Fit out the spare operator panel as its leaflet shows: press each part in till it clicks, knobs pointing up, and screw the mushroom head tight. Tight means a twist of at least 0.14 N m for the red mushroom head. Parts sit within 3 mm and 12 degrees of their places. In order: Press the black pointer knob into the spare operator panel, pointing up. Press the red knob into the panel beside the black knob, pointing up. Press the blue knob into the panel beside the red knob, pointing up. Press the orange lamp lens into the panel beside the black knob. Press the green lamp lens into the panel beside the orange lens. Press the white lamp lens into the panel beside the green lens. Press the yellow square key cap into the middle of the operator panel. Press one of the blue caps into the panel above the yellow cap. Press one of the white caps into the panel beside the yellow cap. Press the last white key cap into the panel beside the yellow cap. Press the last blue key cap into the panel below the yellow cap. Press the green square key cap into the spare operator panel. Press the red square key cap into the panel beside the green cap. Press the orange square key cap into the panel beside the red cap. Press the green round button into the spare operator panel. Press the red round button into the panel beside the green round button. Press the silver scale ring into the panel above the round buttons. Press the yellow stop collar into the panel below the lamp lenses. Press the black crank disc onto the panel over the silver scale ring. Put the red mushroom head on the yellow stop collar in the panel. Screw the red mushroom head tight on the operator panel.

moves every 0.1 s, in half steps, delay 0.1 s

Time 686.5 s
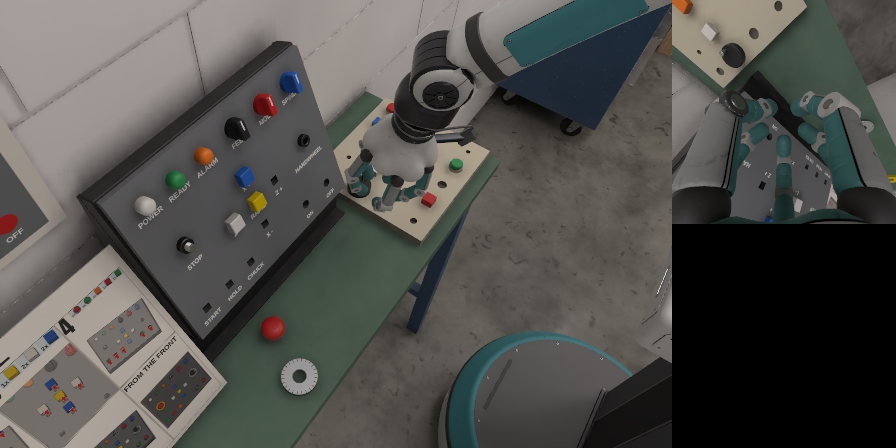C556 R524667381484598508439497421034t500475646i524492646m514520646r485520647l475492647e611541357

R519546590489494478500
R514548591
R511550588501500498500
R507552587
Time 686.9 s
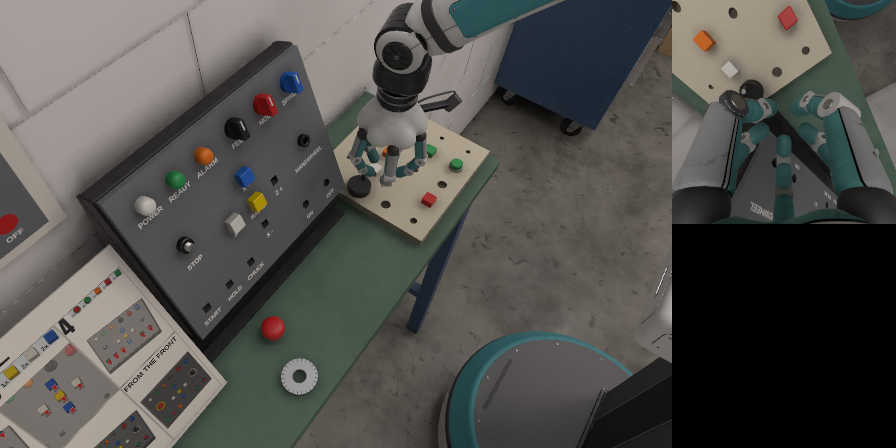C556 R527677400500600499442499418034t500475646i524492646m514520646r485520647l475492647e601551370

R500554581
R497552572
R498546551
R499538533
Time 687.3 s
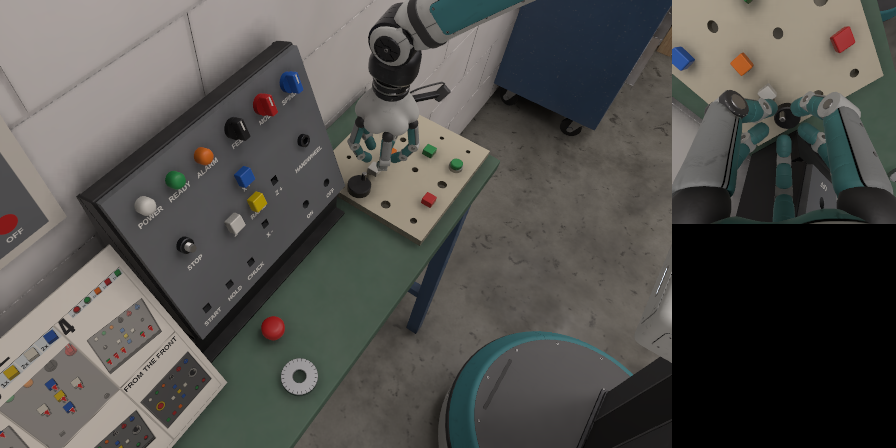C556 R527690420500600500442500419034t500475646i524492646m514520646r485520647l475492647e594563382

R500524516
hold
hold
hold
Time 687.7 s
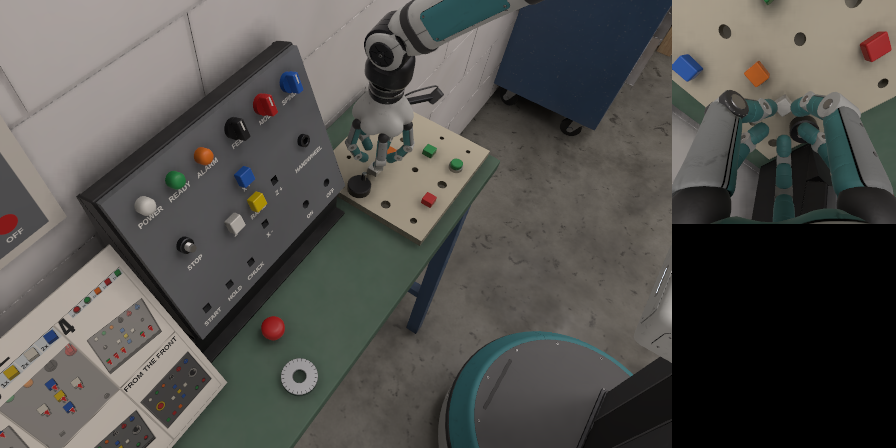C556 R526695423500600500442500418034t500475646i524492646m514520646r485520647l475492647e593565383

R502514501
R502530501
R502538501
R502538501
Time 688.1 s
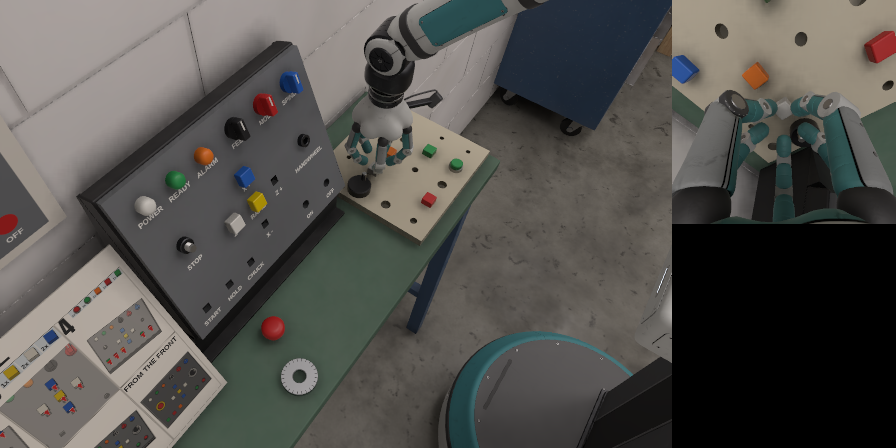C556 R526699423500600500442500419034t500475646i524492646m514520646r485520647l475492647e591568384

R504528501
R504518499
hold
hold
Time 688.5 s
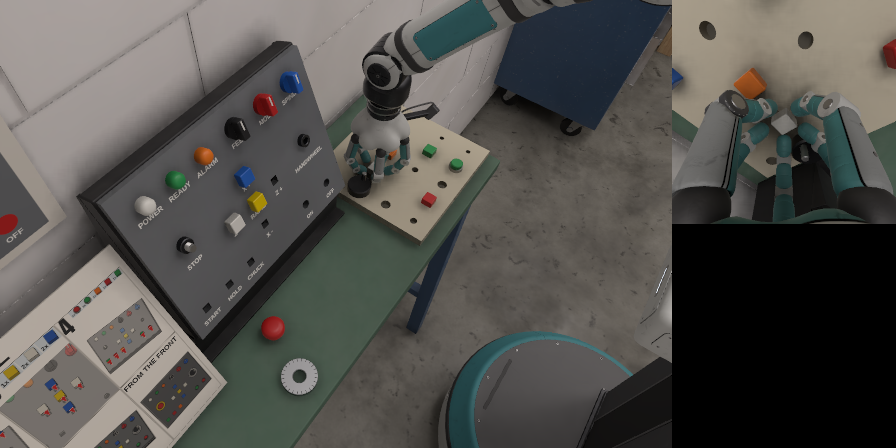C556 R526705423500600500442500419034t500475646i524492646m514520646r485520647l475492647e590571385

hold
Rt500503500i497501500m498498500r502497500l504501499
Rt500506500i494502500m496495500r504494500l508502499
Rt500509500i491503500m495492500r504494500l510503500
Rt500504500i495501500m497496500r503496500l504502500
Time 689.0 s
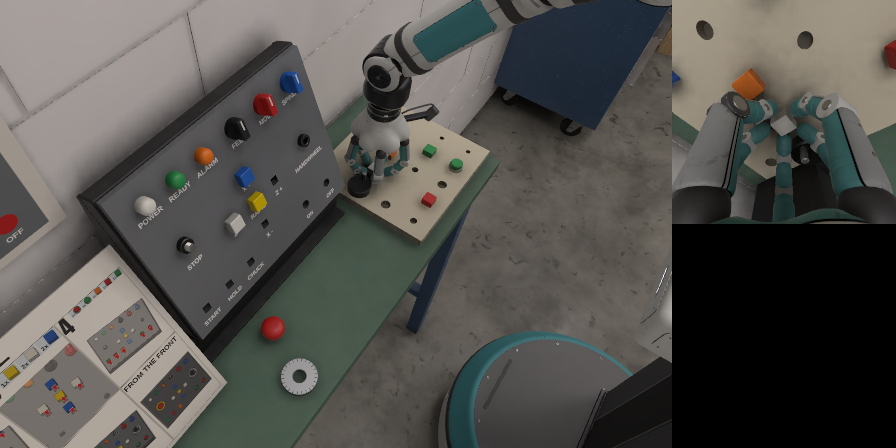C556 R526705422500600500442500419029t500477646i522493646m513518646r487518647l478493646e590571385

Rt500499500i495502500m500499500l505502500
Rt500504498i495502497m497495497r504495497l505502497
Rt500510495i488504493m492489493r508489493l513504493
Rt500515492i481506488m488483488r512483488l519506488
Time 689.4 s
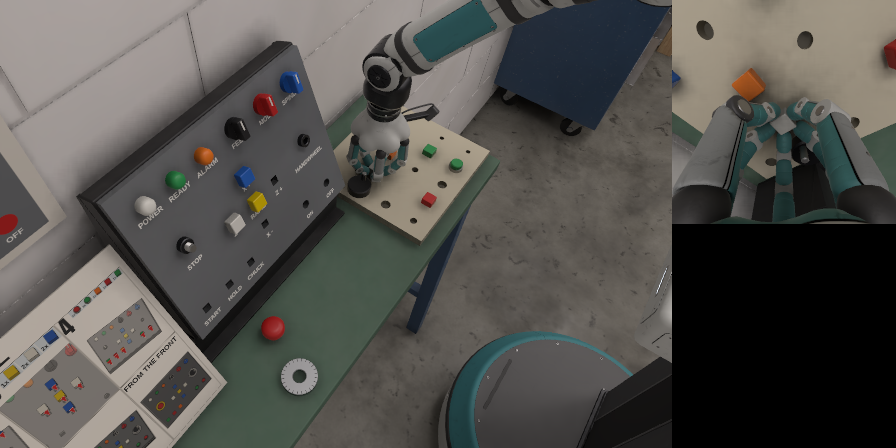C556 R526705422500600500442500419022t500481646i518494647m511515647r489515647l483495647e590571385

Rt500515492i480506487m488482487r512482487l520506487
Rm489483488
hold
Rm490484489r510484489l519505488
hold
R502488501
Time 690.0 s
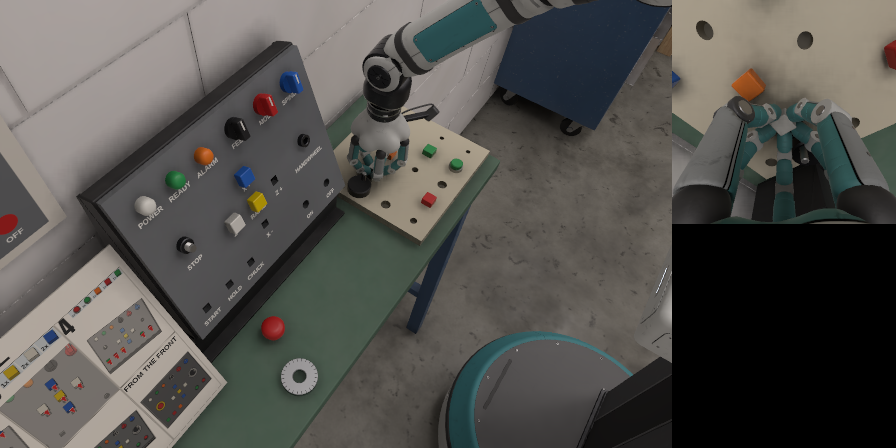C556 R526705422500600500442500419019t500482646i517495646m509514646r491514646l484495646e590571385

R502466501
R503444490
R501428473
R498422454t500515492i481505488m491483489r509483489l520505488
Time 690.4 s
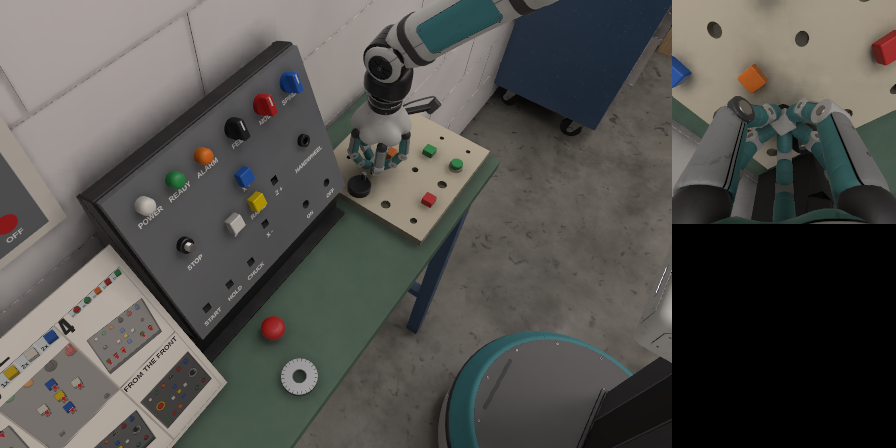C556 R526699422500600500442500419019t500482646i517495646m509514646r491514646l484495646e592567384

R497422437
R499426427
R499430423
R499432421501500504500
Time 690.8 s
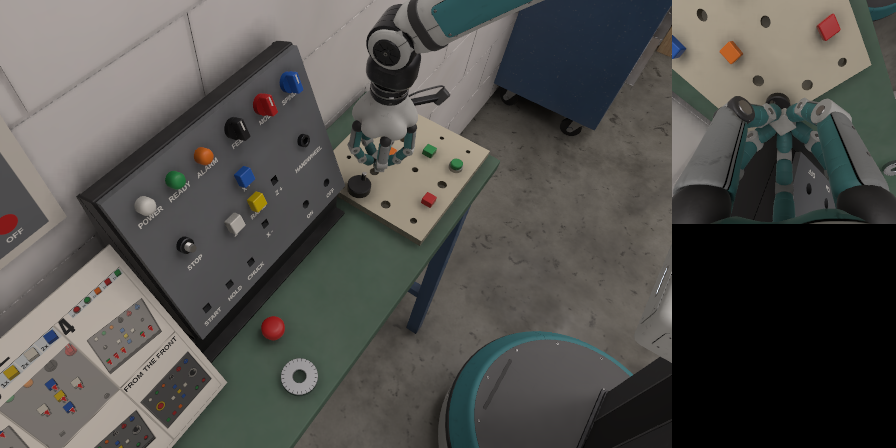C556 R526682409500600501442500419019t500482646i517495646m509514646r491514646l484495646e598555374

R500436419508500515500
R504438418514500523500
R505444421520500526500
R504450426519500528500m492483490r508483489l520504488
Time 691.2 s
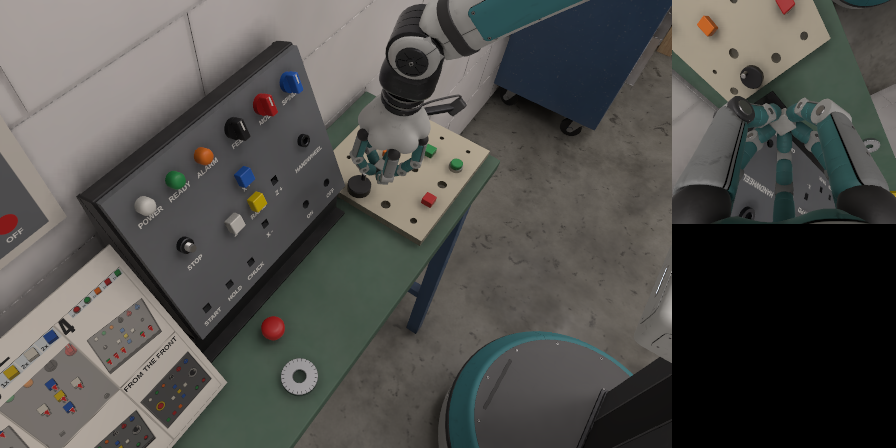C556 R525667389487599509442500419019t500481646i517495646m509514646r491514646l484495646e612541359

R501454430519500528500
R502458434519500528500
R501462438519500528500
R500464442518500526500
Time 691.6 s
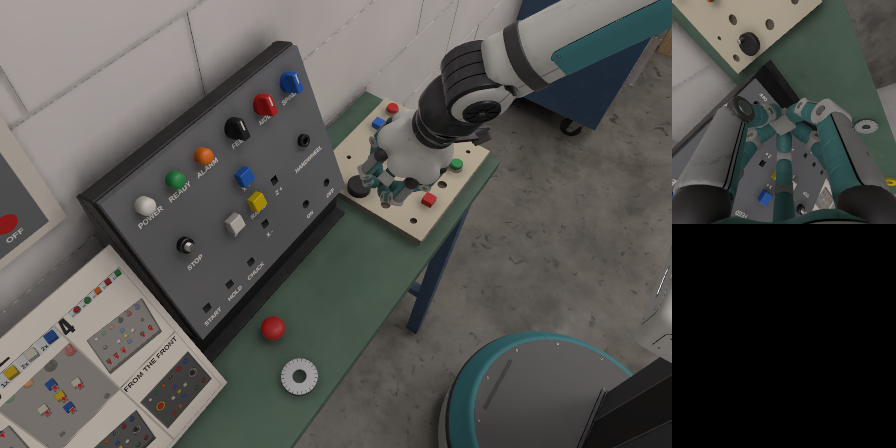C556 R524657374467591524442500419018t500481646i517495646m509514646r490513646l484495646e625535350

R499466444518500526500
R494468446518500526500
R479472449519500528500
R464480457521500529500t500516491i480504488m493484490r507484490l520504487
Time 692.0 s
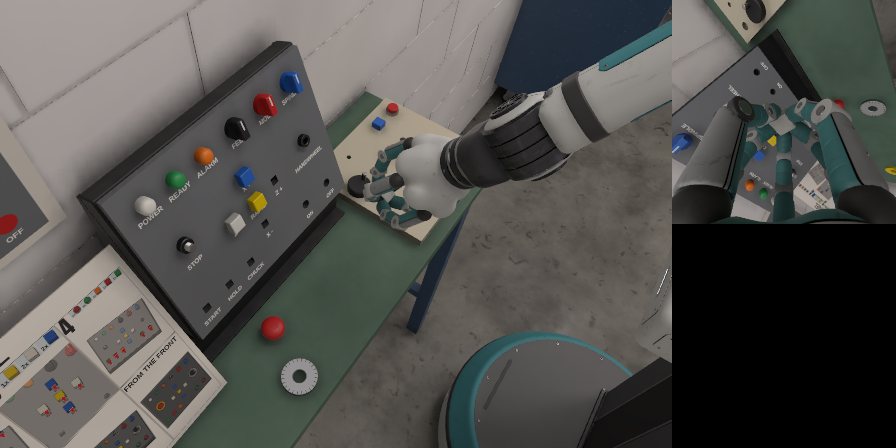C556 R523651363452581534442500418018t500481646i517495646m509513646r490513646l484495646e630533346

R449498482521500531500
R439514510519500530500
R433524531519500530500
R432530541521500531500
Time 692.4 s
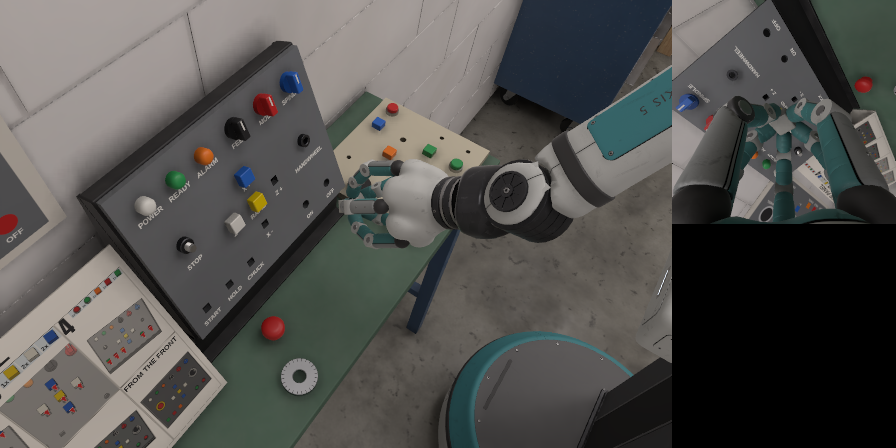C556 R512650359436563545442500418018t500481646i517495646m509513646r490513646l484495646e621536342

R436534544519500528500
R442532546516500525500
R451526542512500518500m494484491r506484491l521503488
R464518534
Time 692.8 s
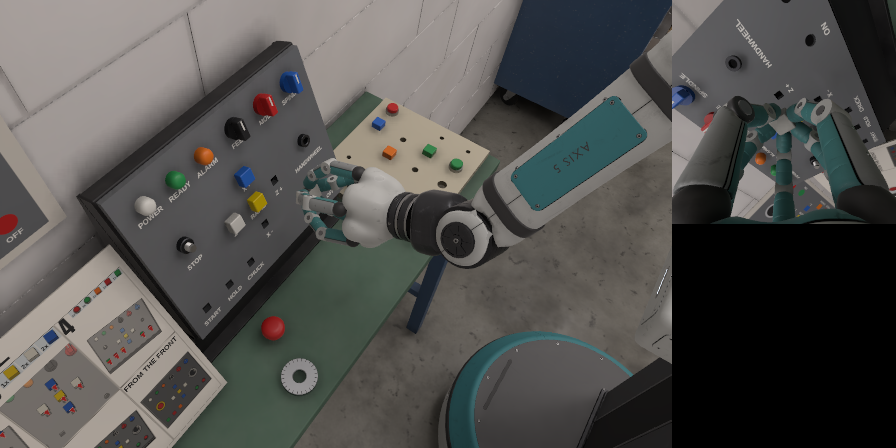C556 R497656368426542552442500418018t500481646i517495646m509513646r490513646l484495646e602547342

R484508520
R498500508501500502500
R503498503
hold
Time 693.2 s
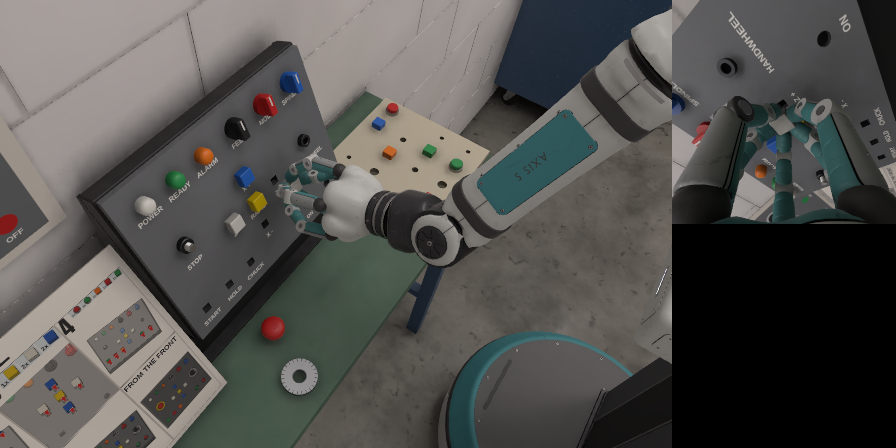C556 R491659372424538553442500418018t500481646i516495646m509513646r490513646l484495646e597551343

hold
Ri479503487m495485491r505485491l521503486
R501498504
R494502507
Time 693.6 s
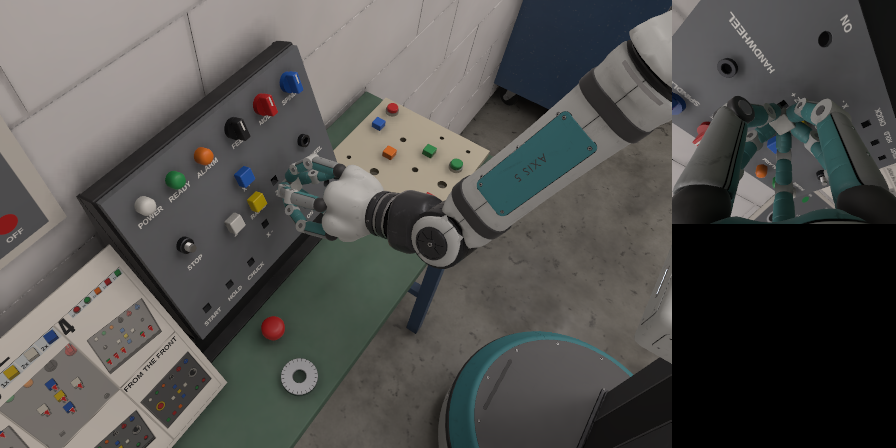C556 R491659372424538553442500418018t500481646i516495646m509513646r490513646l484495646e596551343

R489506509
R487506511
R489504511
R492502508
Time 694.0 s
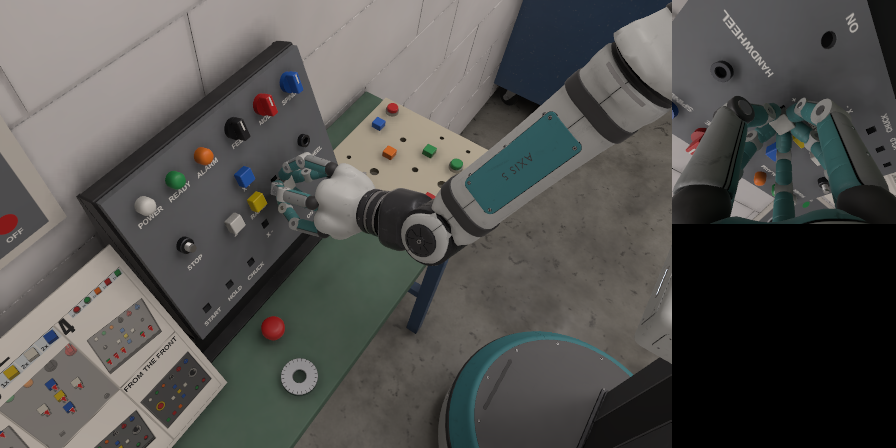C556 R488661374424538553442500418018t500481646i516495646m509513646r490513646l484495646e594553344

R494502507t500517490m496485492r504486492l521502487
R494502507
R493502509
R493502509
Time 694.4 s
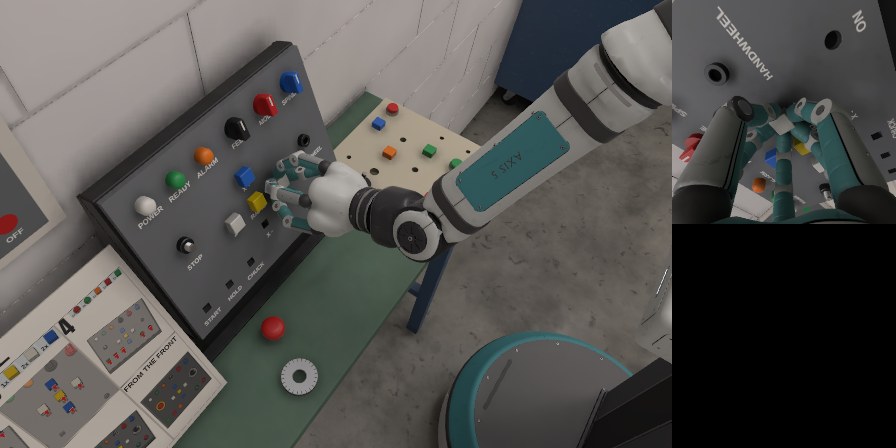C556 R486662376424538553442500418018t500481646i516495646m509513646r490513646l484495646e593554345

R494502507
R493502509
hold
hold
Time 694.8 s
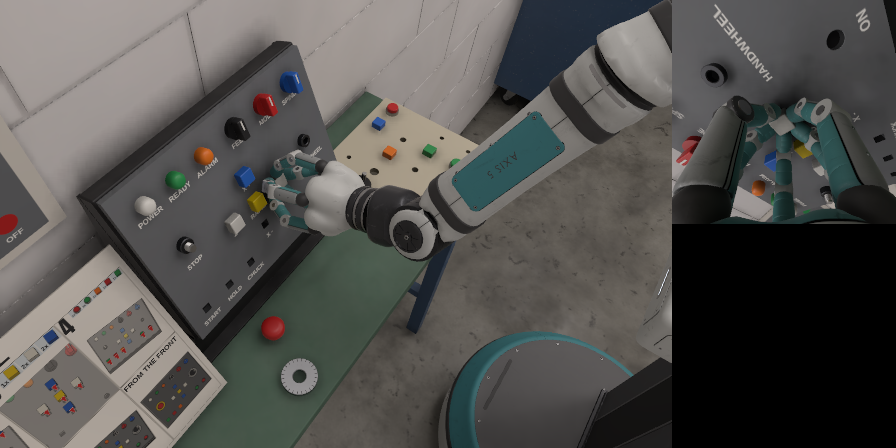C556 R485662376424537553442500418018t500481646i516495646m509513646r490513645l484495646e592555345

R501500504
R504498501t500518490i479502488m497486493r503486493
R504498499
hold
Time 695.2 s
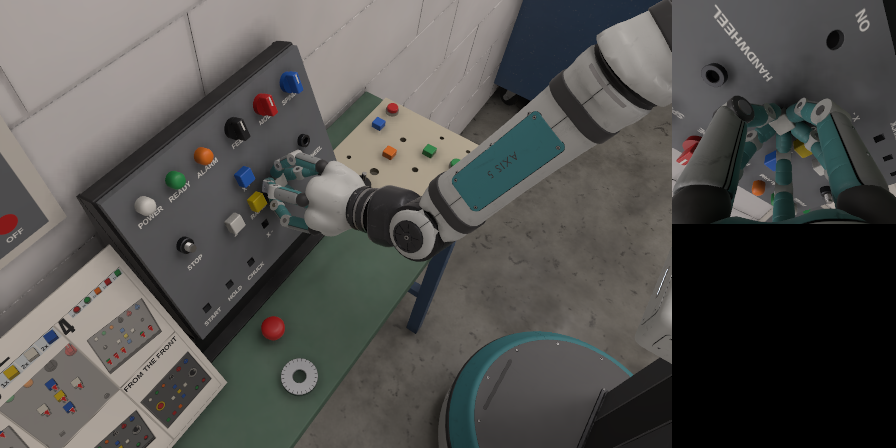C556 R485662376424538553442500418018t500481646i516495646m509513646r490513646l484495646e592555345

R504498501
hold
Rt500514493i483502491m497490495r503490495l516501491
Rt500505497i494501497m499496498r501496498l506500497
R503498503t500499500i501500500m501500500r499500500l499500500
Rm501500500
R501498502500502500500t500499500m501500500r499500500
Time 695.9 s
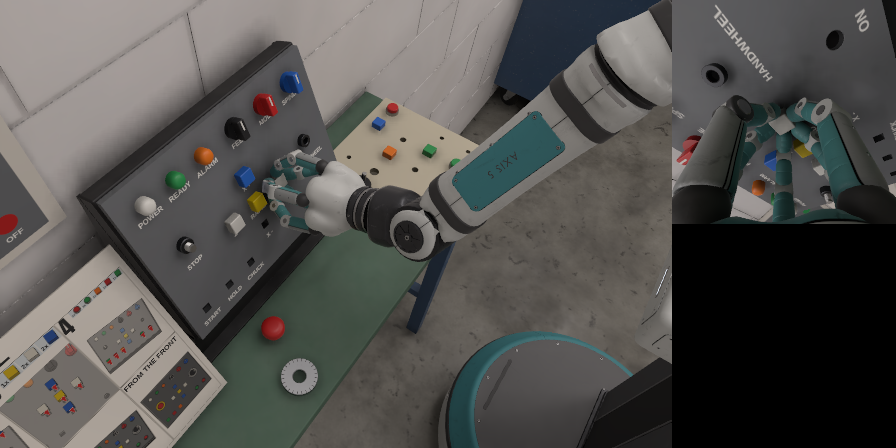C556 R485662376424538553442500418021t500480646i517495646m509514646r490514646l483495646e592555345

Rt500499500i500499500m501500500r499500500l500499500
R502498501500500500500t500497500i503498500m502502500r498502500l498498500
Rm503502499r498502499
Rr498502499l498498499
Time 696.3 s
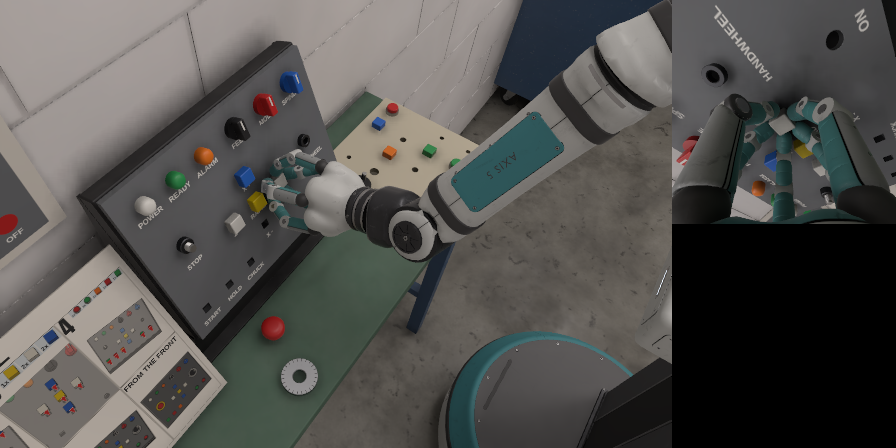C556 R485662376425538554442500419024t500478647i519494646m510516646r489515646l482494646e592555345

R504496501t500501500i501500500m501501500r499501500l499500500
hold
Ri501500500m501501501r499501501l498500501
Rt500499500m501501500r499501500
Rm501502500r499501500
Rr499501500l499500500
R504496499t500498500i502499500m502502500r499502500l498499500
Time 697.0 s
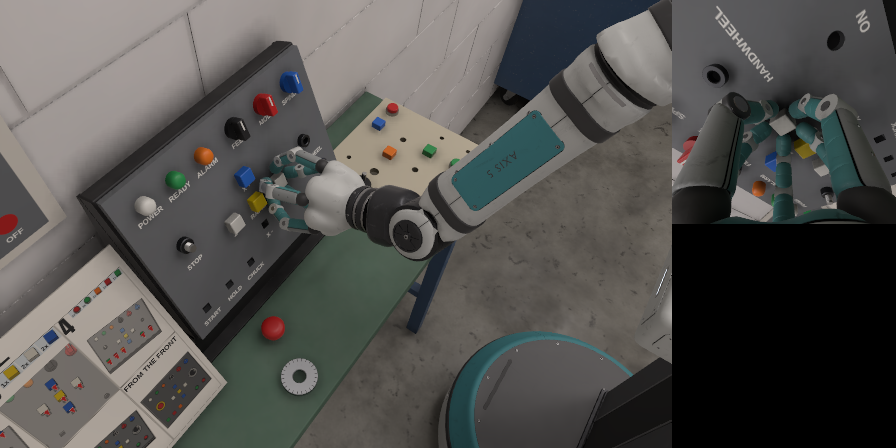C556 R485662376425538554442500419030t500477647i522493646m513518646r486518646l479493646e592555345

R520490489i503499500l497499500
R537480477497500497500
R552466462490504491500
R562454457484506483500
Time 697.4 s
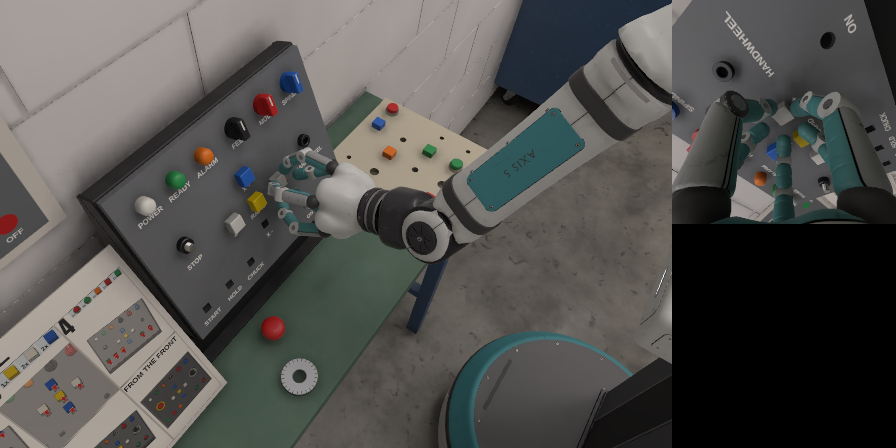C556 R491659373426540553442500419034t500475647i524492646m515520646r486520646l476492646e595552344

R568444465479508478500
R569442482476508475500
R561460519474508474500
R550482553474508474500
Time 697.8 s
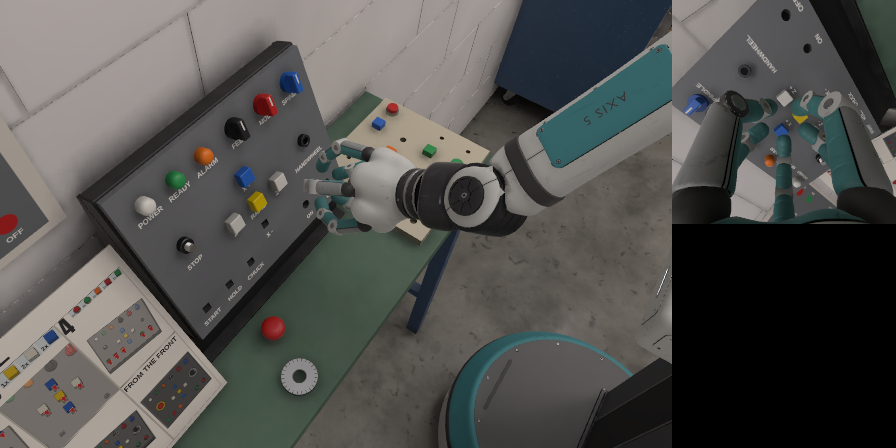C556 R507648368438562548436497423034t500475647i525492646m515520646r486520646l476492647e618538344

R535500568476508475500
R523510567477508477500
R518516563479508480500
R518520563479506480500
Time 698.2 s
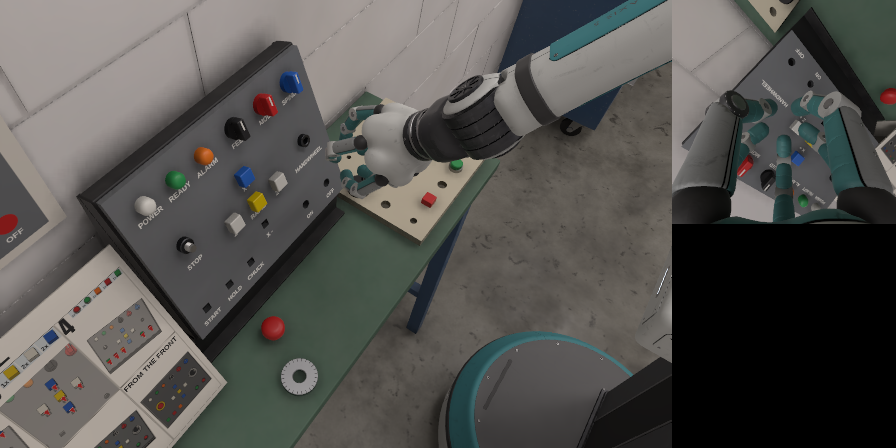C556 R512650381452578541432495427034t500475647i525492646m515520646r486520646l476492647e621536349

R519522566479506478500
R519524567477508477500
R518528569475508477500
R518532571476508475500
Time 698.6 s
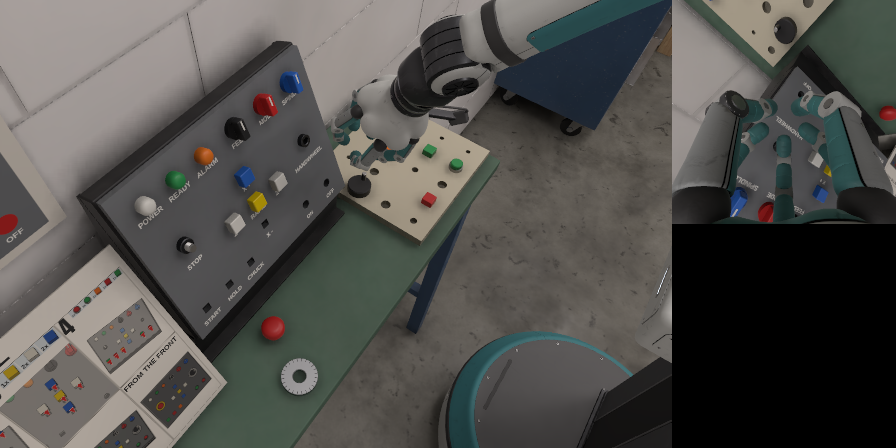C556 R516656395467590529427495432034t500475647i525492646m515520646r486520646l476492647e617538356

R518536576476508475500
R519538580476508475500
R520542584476508475500
R521546589475508477500
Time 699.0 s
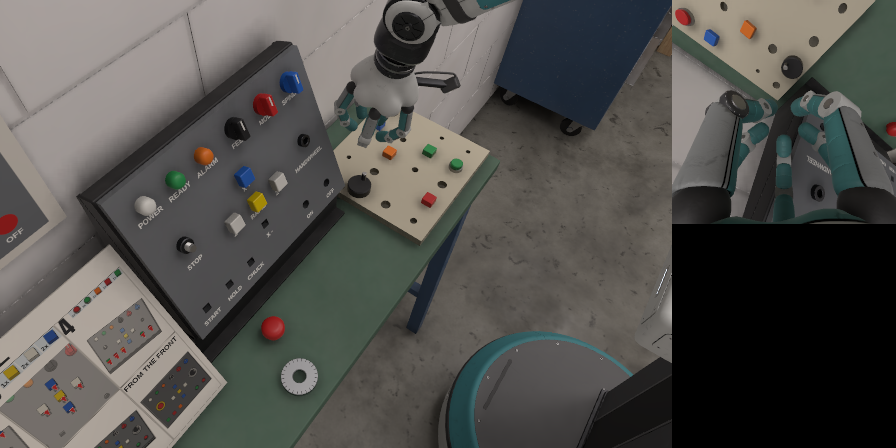C556 R520665411487598513422498437034t500475647i525492646m515520646r486520646l476492647e607546367

R521550591479506480500
R521552589489504489500
R524554587497502495500
R524554586500500500500
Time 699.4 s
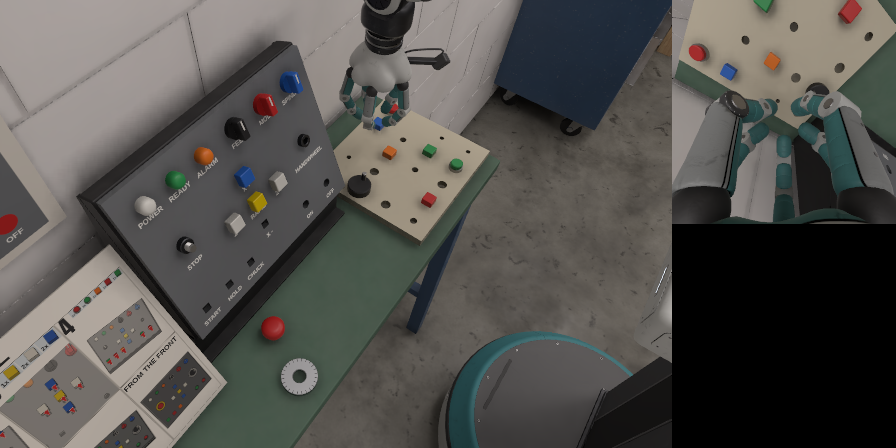C556 R525678433501600500420500441034t500475647i525492646m515520646r486520646l476492647e597562385

R523556583
R520554576
R517550565
R514542547
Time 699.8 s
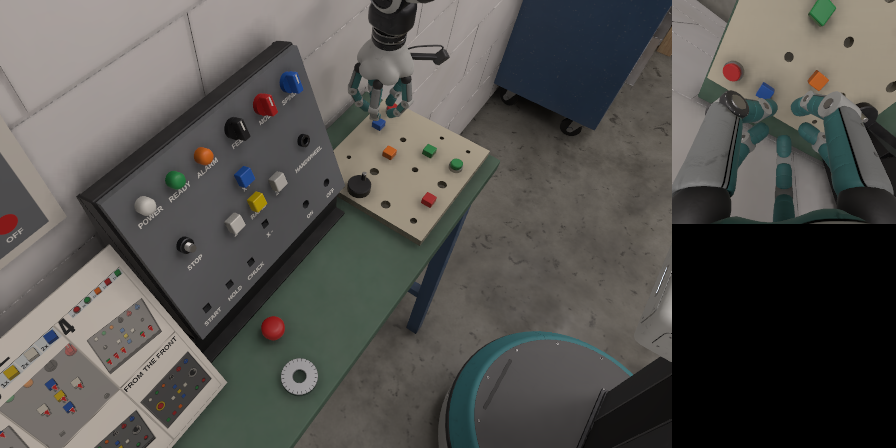C556 R529690450500600499420500440034t500475647i525492646m515520646r486520646l476492647e595573395

R510534530
R505516512
hold
R502496499
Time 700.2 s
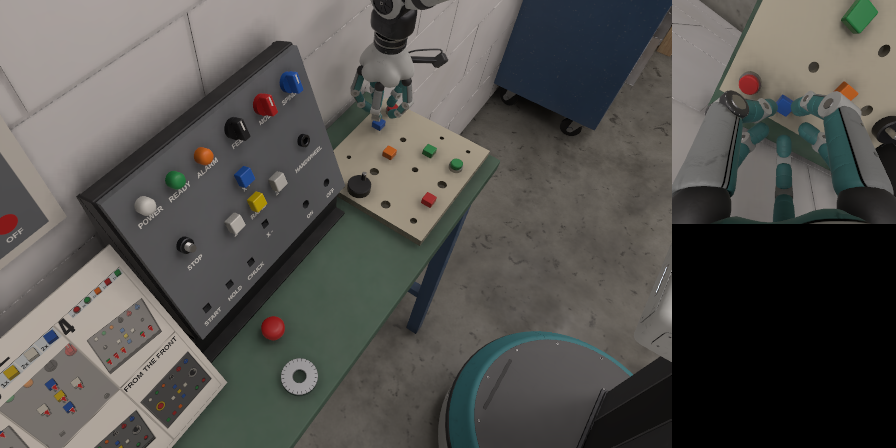C556 R529695454500600500420500440034t500475647i525492646m515520646r486520646l476492647e595577398

hold
R502502501
R502516501
R502532499
